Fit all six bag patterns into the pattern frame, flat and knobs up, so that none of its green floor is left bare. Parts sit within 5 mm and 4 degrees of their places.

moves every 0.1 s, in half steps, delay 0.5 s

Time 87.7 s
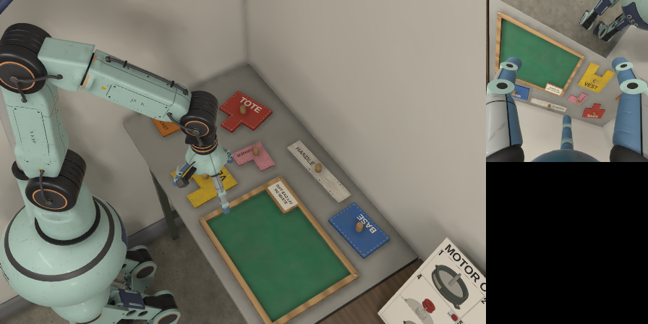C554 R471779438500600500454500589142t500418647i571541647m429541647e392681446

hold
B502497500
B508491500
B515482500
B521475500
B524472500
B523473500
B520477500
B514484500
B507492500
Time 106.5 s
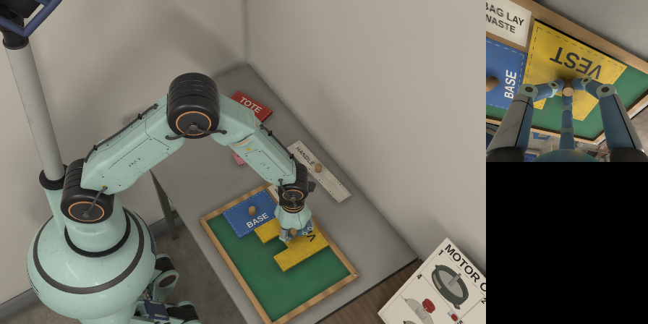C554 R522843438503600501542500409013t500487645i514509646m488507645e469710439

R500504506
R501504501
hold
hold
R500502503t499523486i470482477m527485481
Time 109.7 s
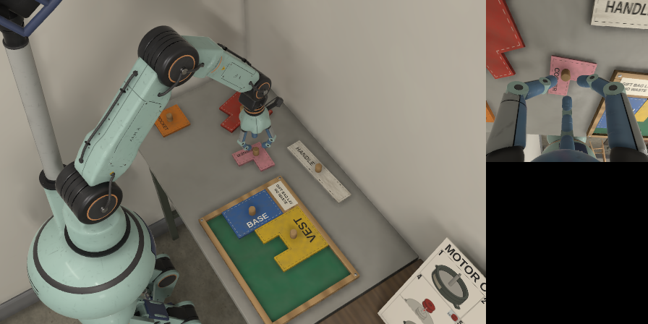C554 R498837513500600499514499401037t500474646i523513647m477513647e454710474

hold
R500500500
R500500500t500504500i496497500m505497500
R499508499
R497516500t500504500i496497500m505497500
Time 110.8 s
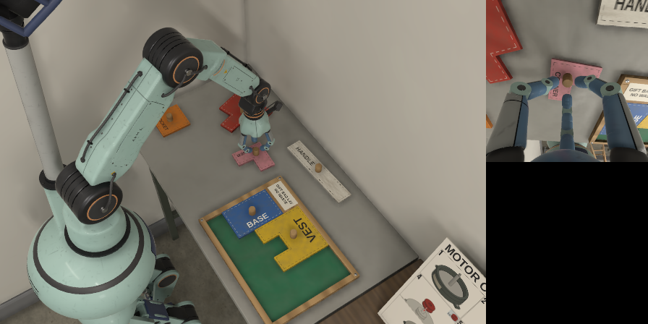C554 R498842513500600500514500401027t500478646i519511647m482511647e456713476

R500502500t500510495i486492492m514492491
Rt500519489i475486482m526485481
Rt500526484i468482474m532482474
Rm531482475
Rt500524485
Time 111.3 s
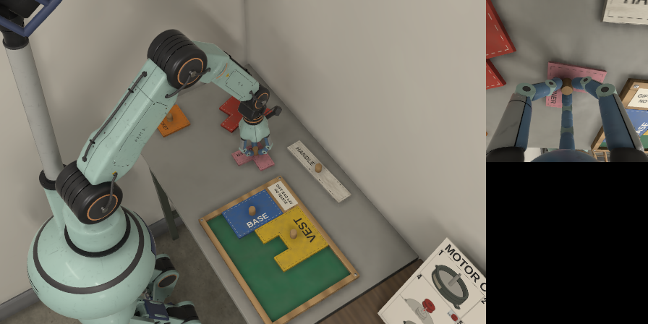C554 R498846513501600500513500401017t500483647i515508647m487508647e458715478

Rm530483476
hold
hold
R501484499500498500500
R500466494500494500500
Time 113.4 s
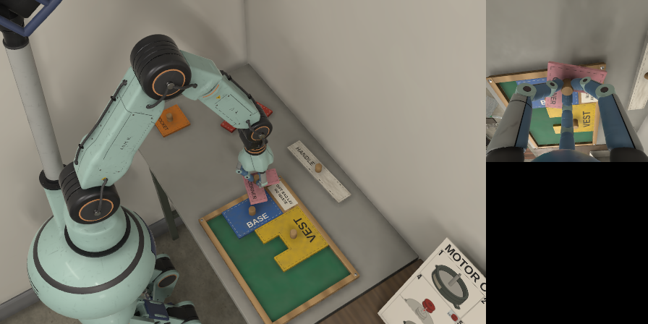C554 R499833472500600501600500507013t500485645i513508646m489507645e453699453

R502500418500410500500
R504500419497412500500
R504500425497418500500
R502502438500426500500
R501510455500444500500
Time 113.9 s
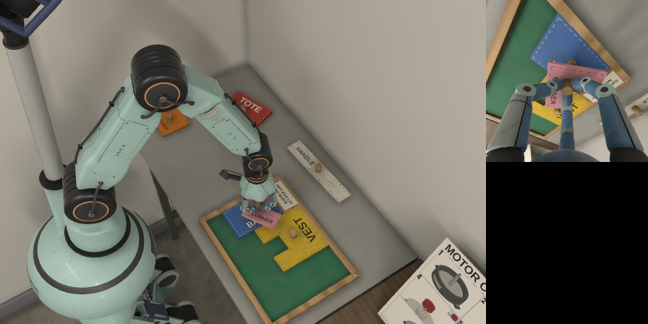C554 R499833450499600501562500579013t500485645i513508646m489507645e453697443

R501522472497464500500
R500530486497482500500
R500532497
R500524500
R500512500
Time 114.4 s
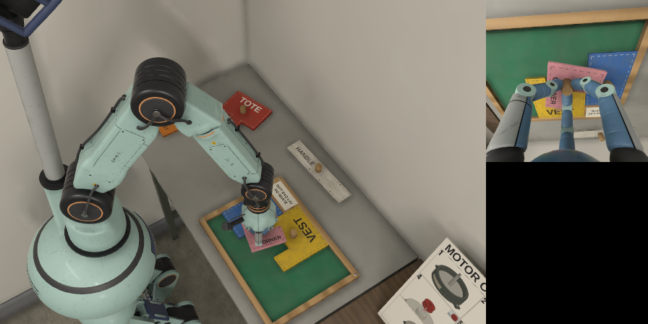C554 R500834430499600501492499600013t500485645i513508646m489507645e455698435

R500506500
hold
hold
R500500500
hold
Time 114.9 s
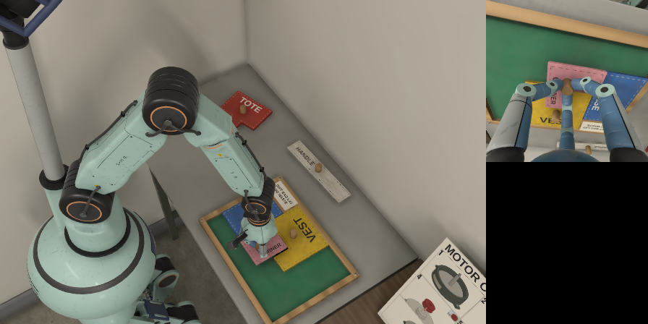C554 R500841427499600500480500598013t500485645i513508646m489507645e460702435

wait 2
R501500501504498502500
R503502503507498502500
R503502503
R501502504
R500506503
R500510500
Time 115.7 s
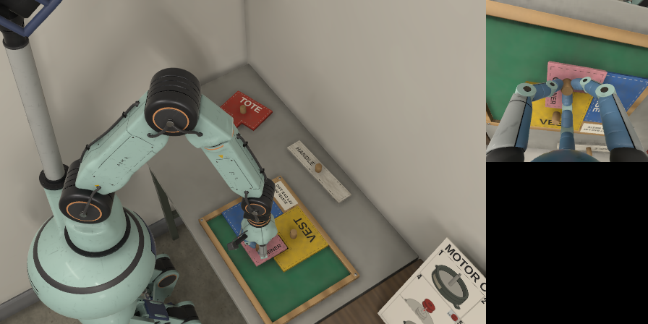C554 R500841428499600501480499598013t500485645i513508646m489507645e461702434

R500510500
R500510500
R501508501
R504506502i469481474m529483477
R503504503
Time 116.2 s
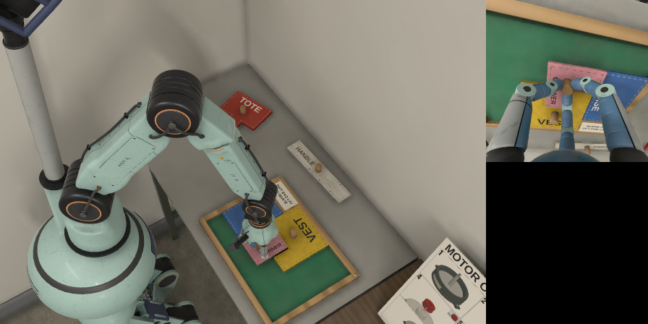C554 R500843428499600503480497598013t500485645i513508646m489507645e462703434

R501504501
hold
R500502500
hold
hold
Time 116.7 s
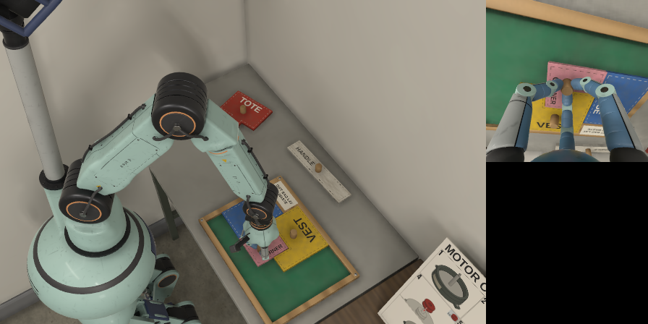C554 R501845429499600503480497598013t500485645i513508646m489507645e464705434

Rt500518490i475485482m523487484
R500502500t500506497i491494495m509495496
Rt500499500i501500500m499500500
R500500500t500497500i502501500m497501500
R500488500t500496500i504502500m496502500
R500474500t500490500i508505500m490506500
R500456500t500492501
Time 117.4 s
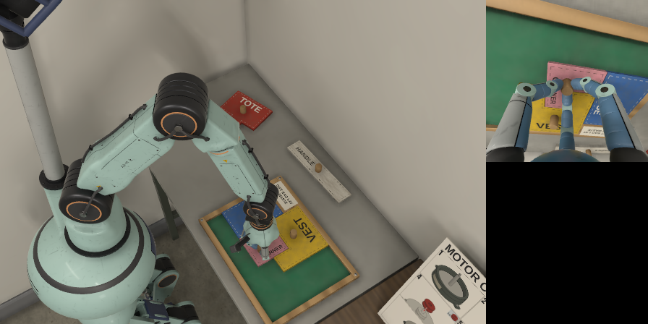C554 R501845429499600503480497598015t500484645i514508646m488507646e464705434

R498448504t500495501
R490462515i502501500m498501500
R479484533
R464496558
R450498581499502501500
R439498599
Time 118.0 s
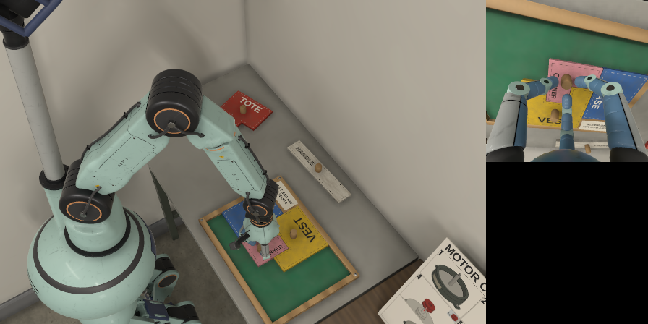C554 R501837429499600503480497598036t500474646i523513646m478513646e458700435

R433500607500502500500
R430500613
R430500613501502499500
R430500613
R429500614501502501500
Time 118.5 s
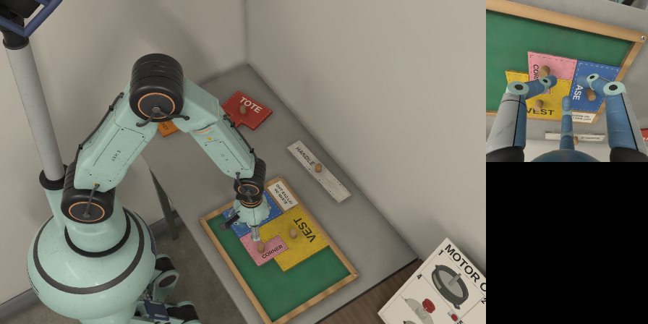C554 R492834444499600502481498598037t500473647i523513646m477513646e450695443

R429500614
R430500613501502501500
R430500613
R429502614503502500500
R429502614
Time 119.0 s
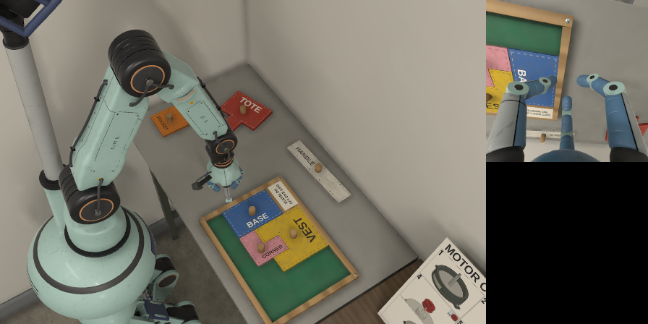C554 R471835478500600500482500598037t500473647i523513646m477513646e441693457

R430502615501502501500
R432502614
R430500613501502501500
R432500611501504501500
R435502606
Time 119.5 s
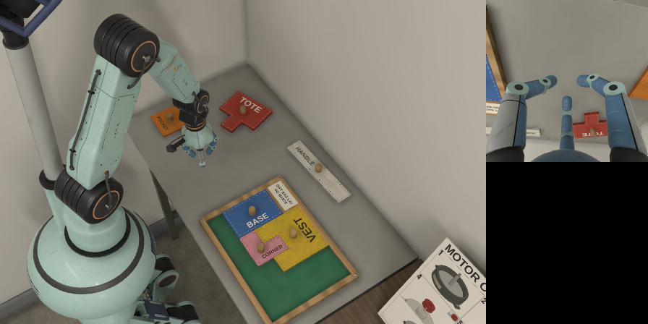C554 R454835505501600500484500599037t500473647i523513646m477513646e433696472

R447504586
R461506564
R479516539
R491524520
R496520507
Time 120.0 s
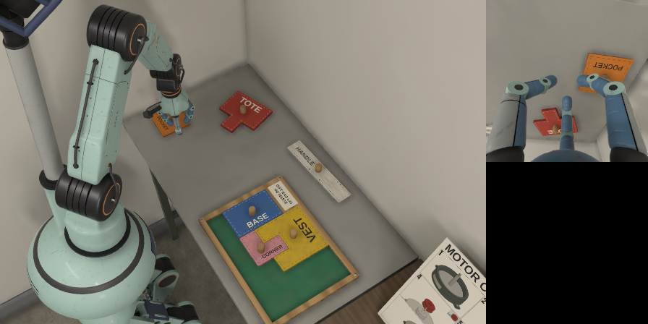C554 R436835536501600499486501599037t500473647i523513646m477513646e424703488

R499510501
hold
R501502499500502500500
hold
R500500500500500500500
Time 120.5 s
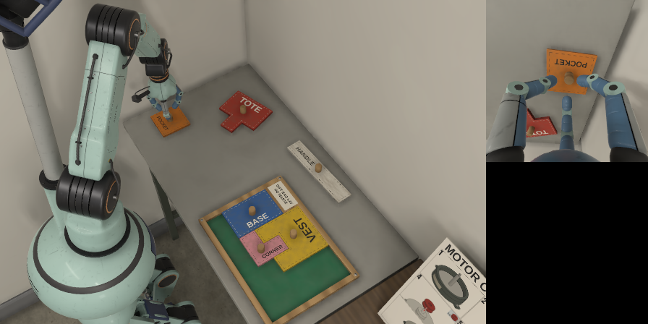C554 R428838549500600500486500599037t500473647i523513646m477513646e422708495

R500500500t500505500i496498500m503498500
R503508503
R504518504t500505500i496498500m503498500
R501524504t500505500i496498500m503498500
R500526503t500505500i496498500m503498500
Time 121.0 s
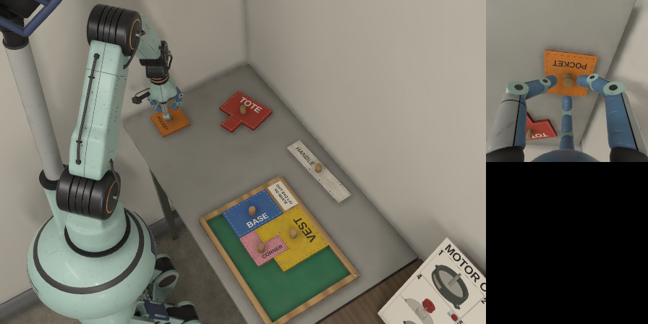C554 R428839549500600500487500599037t500474647i523513646m477513646e422709495

R500524500t500505500i496498500m503498500
R500518500t500505500i496498500m504498500
R500508500t500505500i496498500
R500504500t500505500i496497500m504498500
Rt500505497i493496496m506496497
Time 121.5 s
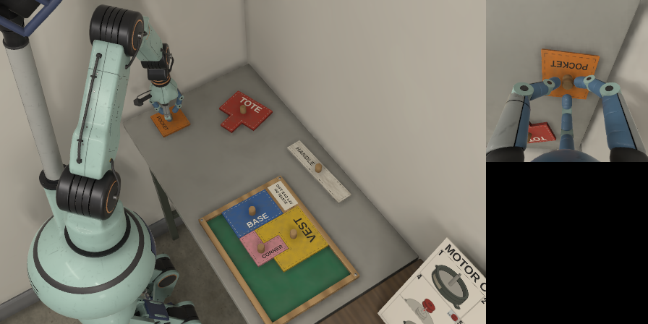C554 R429844549500600500487500599024t500482647i517510646m482510646e423712498

Rt500515491i481489487m519489488
Rt500523485i471483477m529483478
Rt500525483i469482475m531482475
Rt500524484
Rm531483476
Rt500523485
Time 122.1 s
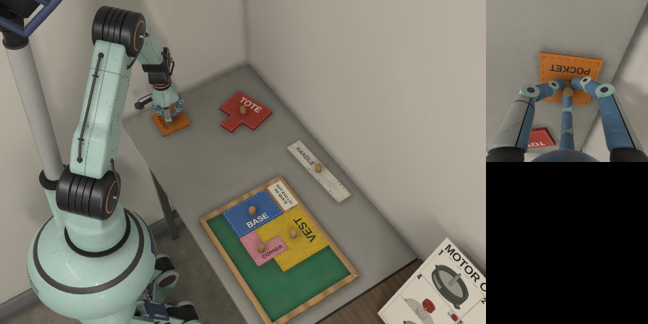C554 R429846549500600500487500599015t500487647i514508647m485509646e423713499

Ri469483476
R501496499
R501484499
R506468495
R518448481
R532438461
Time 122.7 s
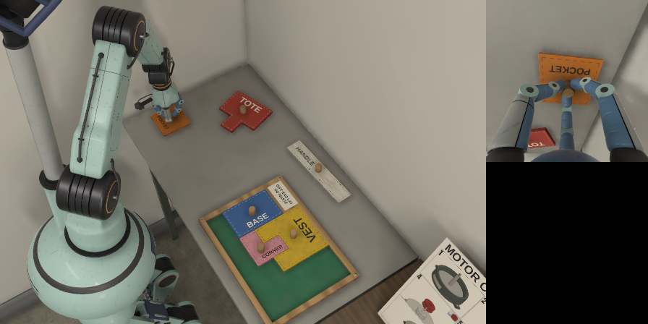C554 R429847549500600500487500599013t500488645i513507646m486508645e423713499

R553452439
R566476421
R578492410
R582498403
R586498399
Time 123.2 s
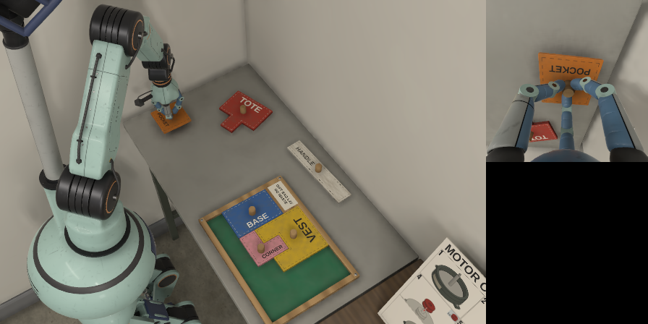C554 R431838546500600500487500599013t500488645i513508646m486508645e424706491

R585498401
R585500401
R586502399
R586500399
R586500399
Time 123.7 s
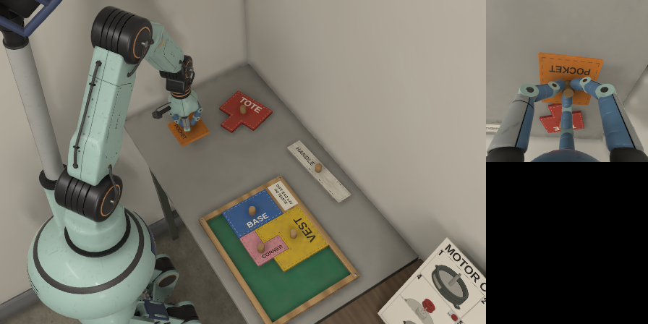C554 R451833523500600501487499599013t500488645i513508646m486508645e433698476

R585500401
R588500401
R588500401
R586502399
R586502399499500499500
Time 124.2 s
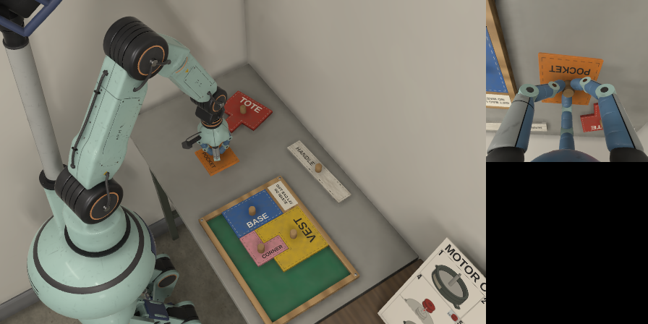C554 R474833495499600501487499599013t500488645i513508646m486508645e443696463

R588500401t500523486i469484476m532484476
R586500399
R586502399
R589502399
R589502399
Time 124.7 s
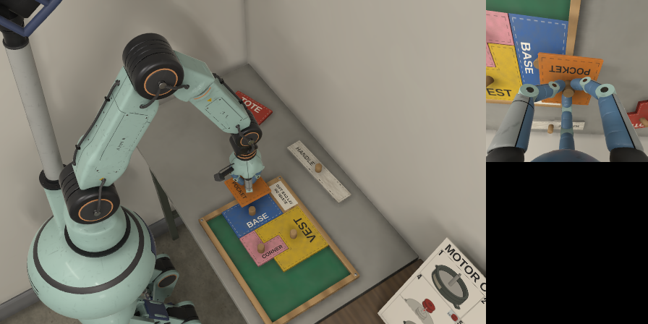C554 R496833468499600501487499599013t500488645i513508646m486508645e453698451

R586502399
R583502402
R578502413
R567502426
R548512446t500522486i468484475m531483475
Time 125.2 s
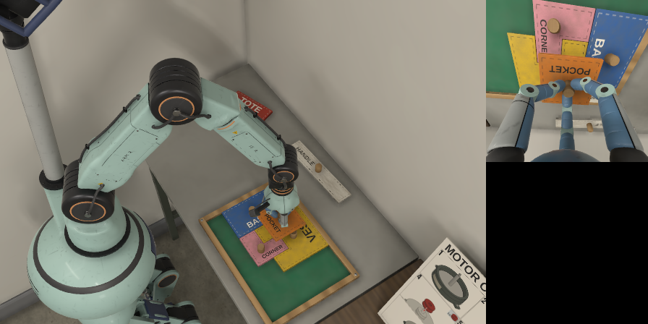C554 R519833440500600502487498599013t500489645i513508646m486509645e465706438

R529522467
R513530485
R504532496
R500524500
R500514500
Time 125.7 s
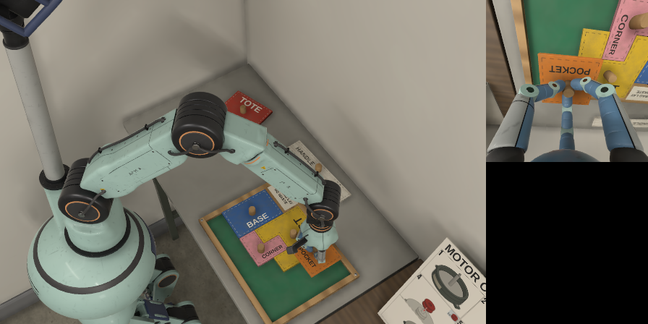C554 R540834415499600501487499599013t500488645i513508646m486509645e475717427

hold
R500502500
hold
hold
hold
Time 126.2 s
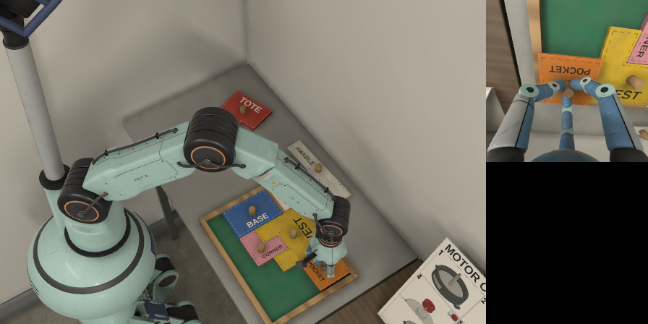C554 R542841413500600501487499599013t500488645i513508646m486508645e478721426

R499502501501500499500
R500502503503500500500
R500504503
R499506501501500501500
R499508501
R500510500
R503510500
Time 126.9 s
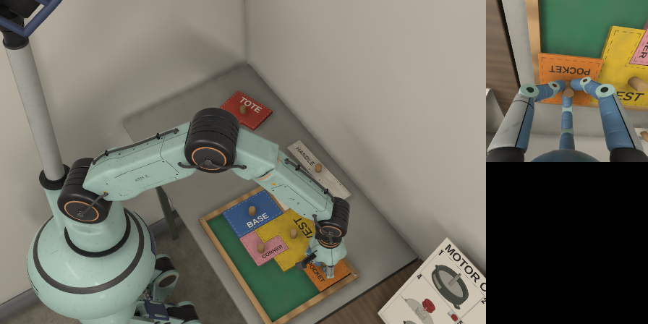C554 R542842413501600502487498599013t500488645i513508646m486508645e478722426

R506508503
R504504504t500522487i467485475m532484475
R503504503
hold
R500502500
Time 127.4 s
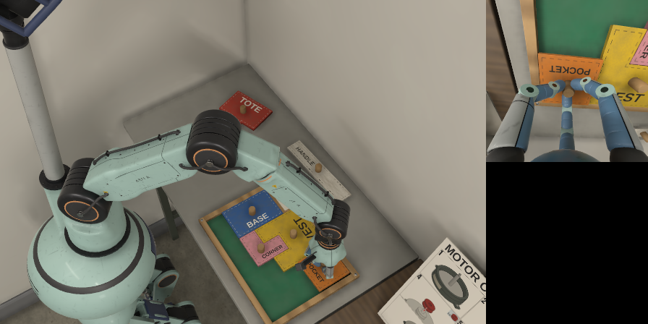C554 R542844413500600503487497599013t500488645i513508646m486508645e479723425

hold
hold
hold
R500502500t500511494i482492489m518491489
Rt500499500i499500500m501500500
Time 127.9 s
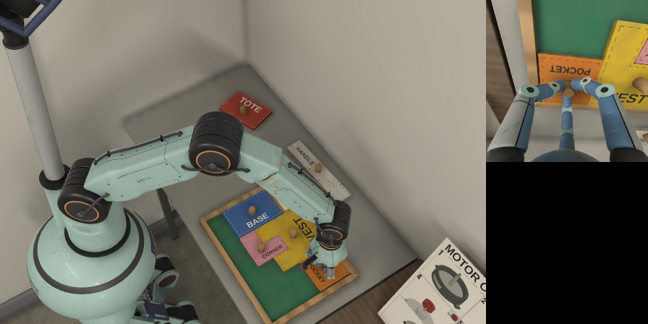C554 R543845414500600503487497599013t500489645i513508646m486509645e480724426

Rt500498500i502501500m498501500
R500500500t500496500i503502500m497502500
R500488500t500488500i508505500m492505500
R500474500t500488500i509505500m491505500
R500456500t500492501i506503501m495502501
R500448503500502500500t500497501m499500501
R501462518500510500500
R502484540500518500500
R501496568499530501500
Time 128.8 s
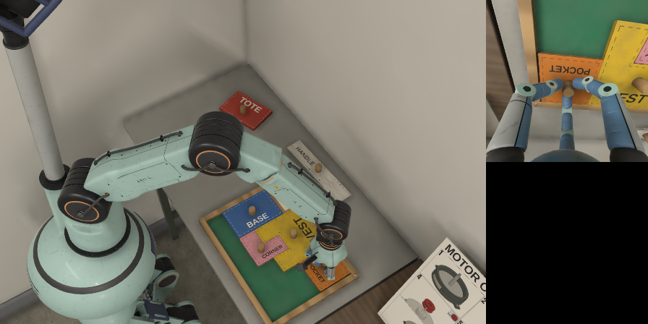C554 R543843414500600503487497599029t500479646i519512646m480512646e479723426

R500500593499542501500
R501500615499550501500
R502500627500552500500
R502500630500554500500
R502500630500554500500
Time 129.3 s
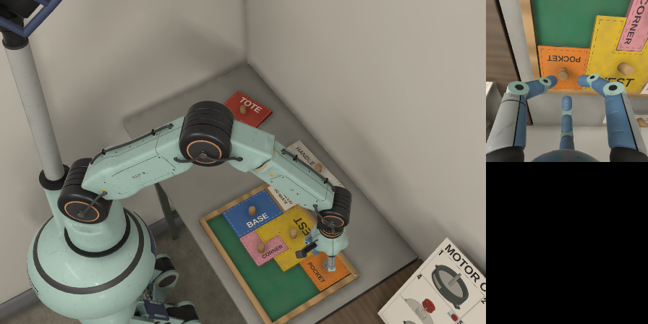C554 R543834420500600502497498600037t500474647i523514647m477513647e476718431

R500500632500554500500
R500502632500556500500
R501500626501554501500
R501502620503552500500
R501502598501544499500
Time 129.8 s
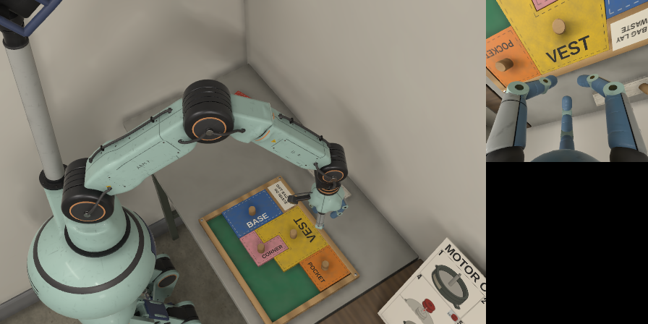C554 R544834453500600500543500590037t500474647i523514647m477513647e475719447

R501506574501534499500
R502516542501520499500
R502522520501510499500
R500520506
R500510500
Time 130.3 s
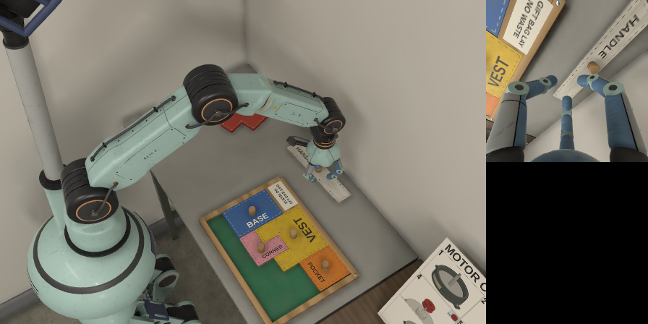C554 R544835487500600500581500558037t500474647i523514647m477513647e475727463

R500504500
hold
hold
R501508499t500505500i495497500m505497500
R503518497501500501500
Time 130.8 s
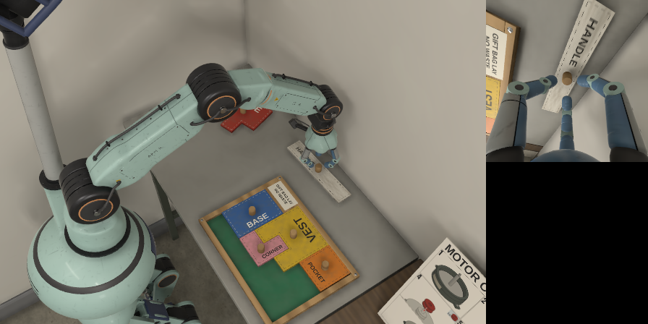C554 R545839495500600500589500546037t500474647i523514647m477513647e476731466

R501524499t500505500i495497500m505497500
R501526499t500505500i495497500m505497500
R500522500t500505500i495497500m505497500
R500518500t500505500i495497500m505497500
R500510500t500505500i495497500m505497500
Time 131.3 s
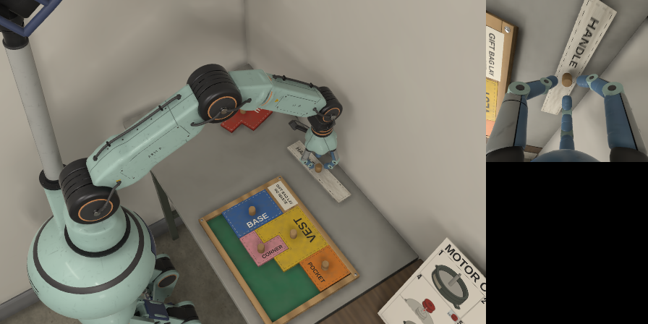C554 R545841495500600501589500547030t500477647i520512647m480511647e477732466

R500504500t500501500i498498499m502499499
Rt500510494i486491491m514492491
Rt500520488i474485481m526485481
Rt500527483i467481473m532481473
Rt500526484i468482474m531482474
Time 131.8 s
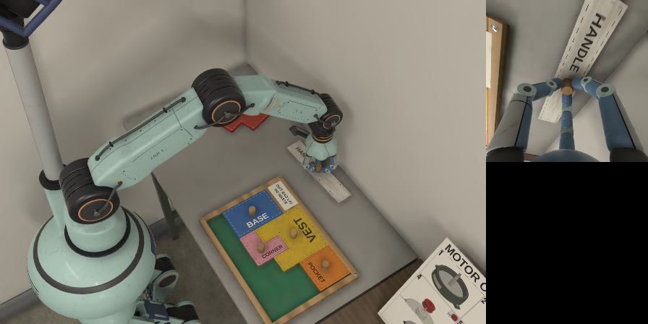C554 R545846495500600501589500547017t500484647i515509648m486508648e479735467

Rm531482475
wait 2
R499484499
R495466494
R482446481
R467438462
R447452440499502501500
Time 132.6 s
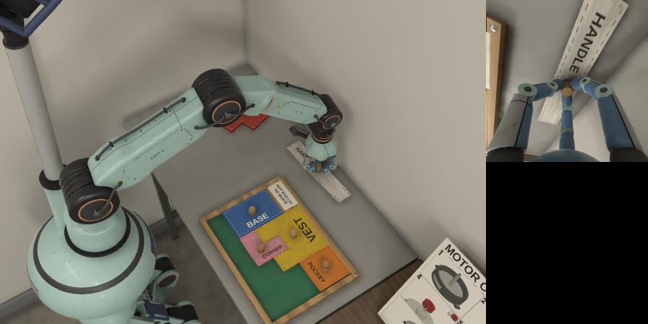C554 R545846495500600501589500547013t500485646i513508646m488507646e479735467

R430476423
R420490413499502501500
R412496407500502500500
R411500403500504503500
R412500404
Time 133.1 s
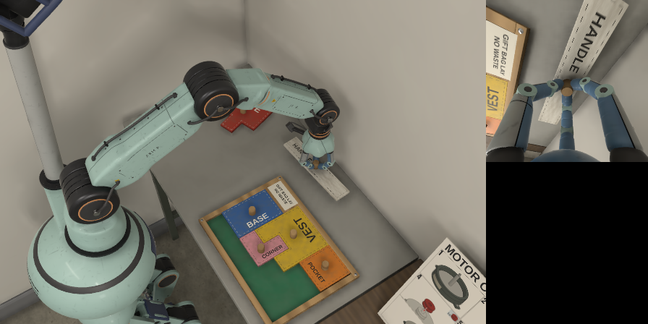C554 R540835489501600501589499546013t500485646i513508646m488507646e472721461

R412500404499502501500
R412498404499502501500
R411498403499502501500
R415500407499502501500
R423500416499504501500
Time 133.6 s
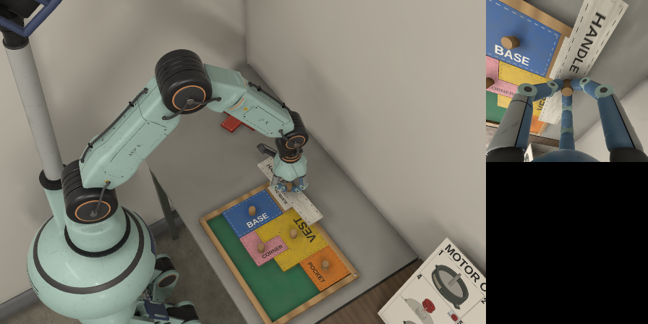C554 R517833465500600501590500544013t500485646i513508646m488507646e460704450

R434502427
R452512446
R470522465
R486530483
R496532496
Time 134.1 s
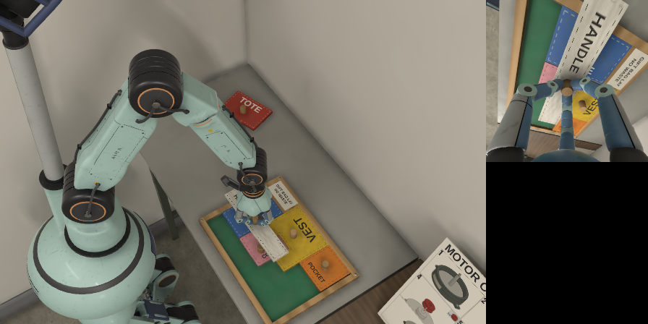C554 R491833437500600501591499542013t500485646i513508646m488507646e449694439

R500524500499500501500
R501514501
hold
R500502500
Ri469481474m530481475
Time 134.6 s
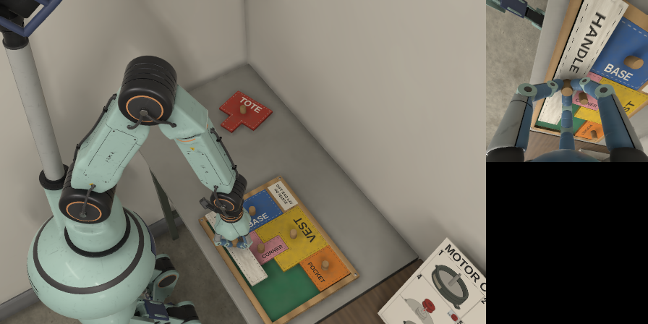C554 R483838429500600501591500541013t500485646i513508646m488507646e452696435

hold
R500500500
hold
hold
R500502500
R501504499
